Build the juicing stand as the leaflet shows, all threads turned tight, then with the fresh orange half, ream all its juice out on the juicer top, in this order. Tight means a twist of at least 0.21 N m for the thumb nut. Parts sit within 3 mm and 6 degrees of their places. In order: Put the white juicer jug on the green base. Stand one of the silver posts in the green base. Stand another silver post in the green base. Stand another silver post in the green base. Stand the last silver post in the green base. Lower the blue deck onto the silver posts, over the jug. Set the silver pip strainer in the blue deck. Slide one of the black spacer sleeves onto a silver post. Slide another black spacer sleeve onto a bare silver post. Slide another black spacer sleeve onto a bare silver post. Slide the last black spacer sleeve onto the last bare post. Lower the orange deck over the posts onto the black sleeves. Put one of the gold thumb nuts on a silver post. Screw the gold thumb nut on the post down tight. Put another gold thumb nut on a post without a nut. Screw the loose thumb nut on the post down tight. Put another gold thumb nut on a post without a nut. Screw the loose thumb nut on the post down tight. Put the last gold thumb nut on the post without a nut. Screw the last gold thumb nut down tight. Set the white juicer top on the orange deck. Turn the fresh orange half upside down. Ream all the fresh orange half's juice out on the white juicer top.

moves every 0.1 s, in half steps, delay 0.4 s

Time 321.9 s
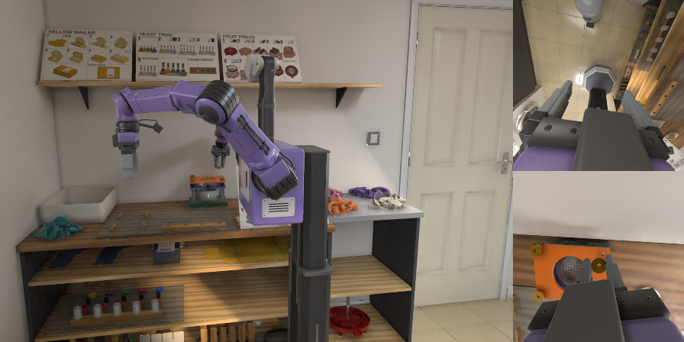C510 R444594801487594531591500541027e461521704 L400558545500600500482500598094e473503502

hold
hold
hold
hold
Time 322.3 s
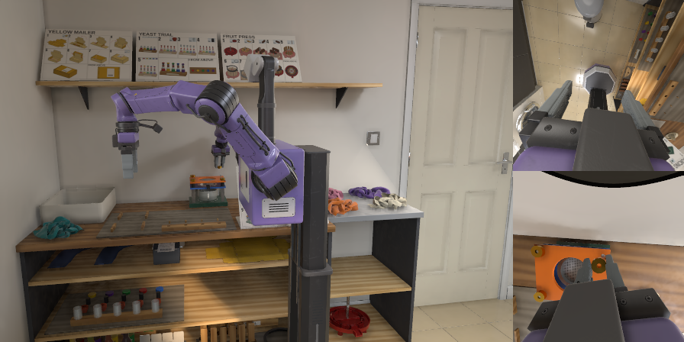C510 R444594801486594531591500541027e461521704 L401558545500600500482500598094e472503502

hold
hold
R502518505
R506536511
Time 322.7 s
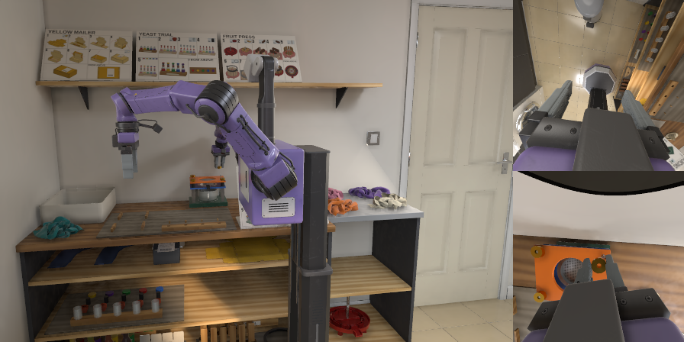C510 R443594802486594531591500541027e461521704 L400558545500600500482500598094e472503502

R510548513
R508546512
R503538508
R501530503
R500518500
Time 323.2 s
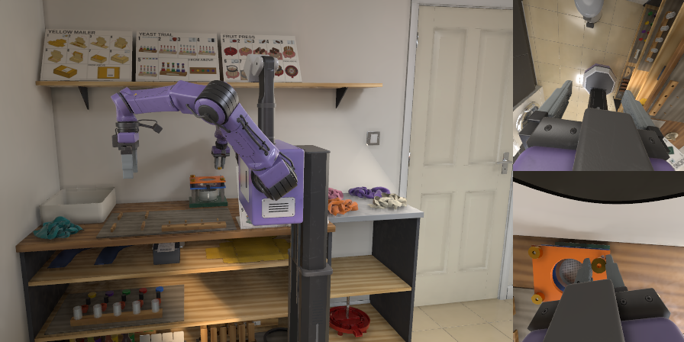C510 R444597802486594531591500541027e462523705 L400558545500600500482500598094e472503502

hold
hold
hold
R500502500500488500510
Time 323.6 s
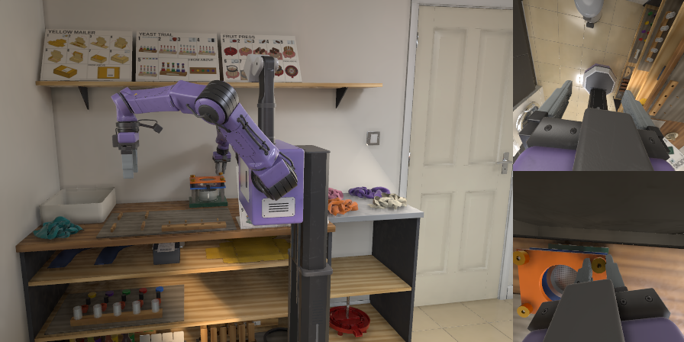C510 R445604804486594531591500541027e462527708 L400558545500600500482500598094e472503502

R500502500500474500500
R498500499500464500500e515504511
R500500500500460500500e510510508
R498498499500460500500
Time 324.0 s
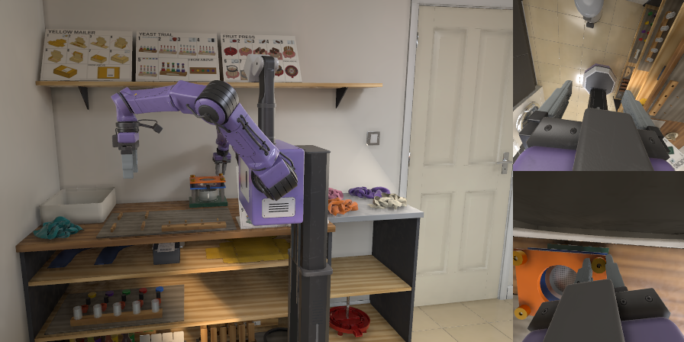C510 R445605804486594531591500541030e462527708 L400558545500600500482500598094e472503502

R499500497500460500500e507514509
R498500499500460500500e506518511
R500500500500462500500
R500500500500474500500e503514508
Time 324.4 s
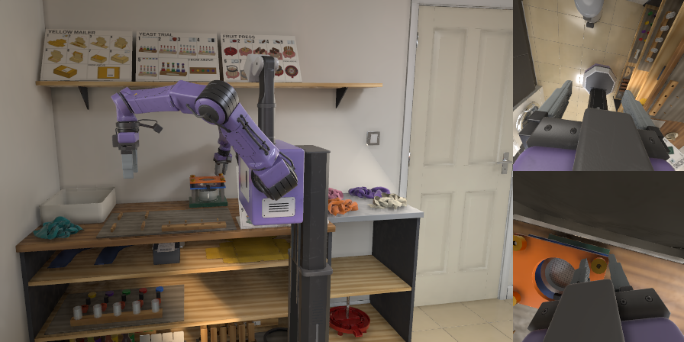C510 R445605804480594528580500560037e465528709 L401558545500600500482500598094e472503502

R501498498500490500483
R500498500500512500500
R500500500500530500500
R500500500500542500500
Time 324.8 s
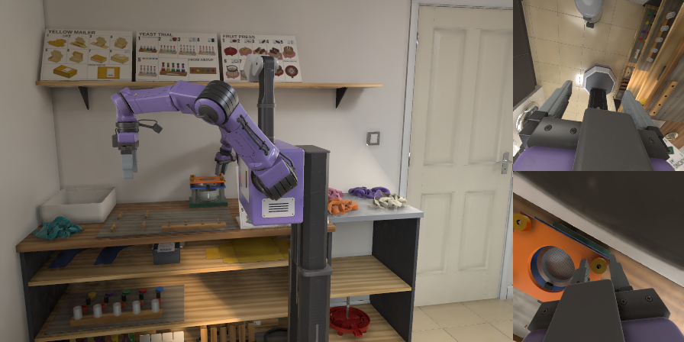C510 R444606804474594522564500577037e466530711 L400558545500600500482500598094e472503502

R502500501500546500500
R502500501500546500500
R502498501500544500500
R502498501500544500500
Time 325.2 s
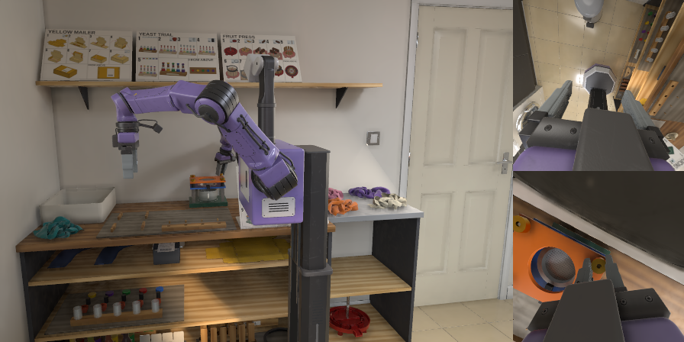C510 R445605804476594524570500572026e465531711 L400558545500600500482500598094e472502502

R502498501500544500500
R502498501500546500500
R502498501502546501500
R502498501502546501500
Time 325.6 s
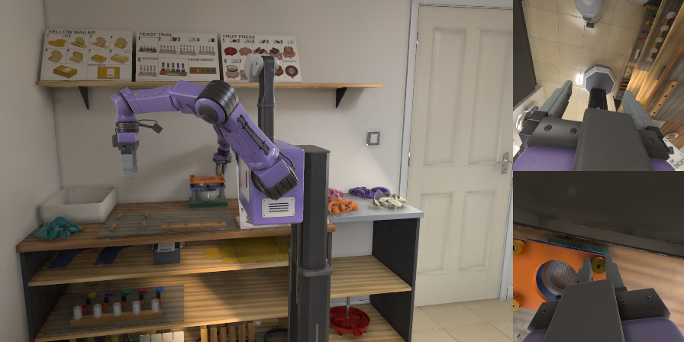C510 R445605804484594530587500550026e460529708 L400558545500600500482500598094e472502502

R502498501500544500500
R502498501500544500500
R503498499500544500500
R503498499502546501500
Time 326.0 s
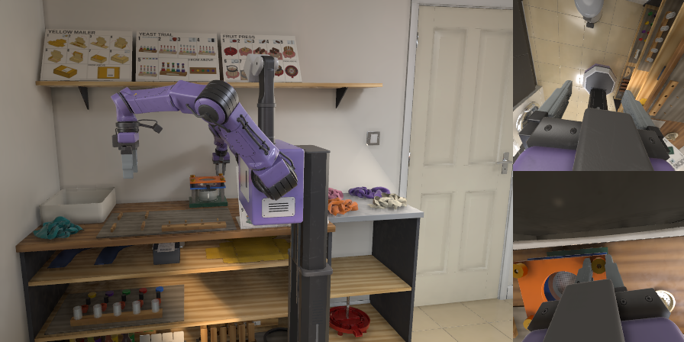C510 R445605804492594533597500523026e455530706 L400558545500600500482500598094e472502502

R503498499502546501500
R503498499500546500500e487528501
R503498499500544500500
R503498499500544500500
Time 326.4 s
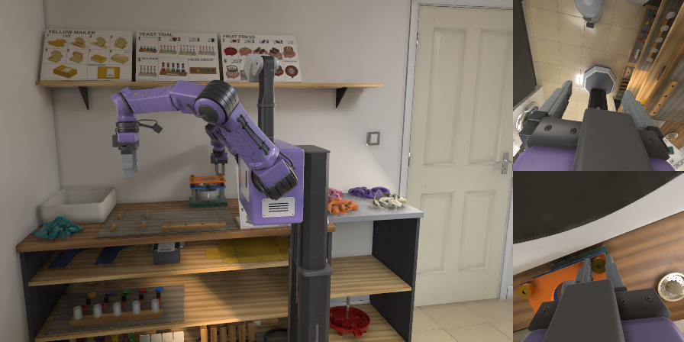C510 R445606804501594534600499500026e452533704 L400558545500600500482500598094e472502502

R503498499502544501500
R501498498502546501500
R503498499502544501500
R501498498500530500500
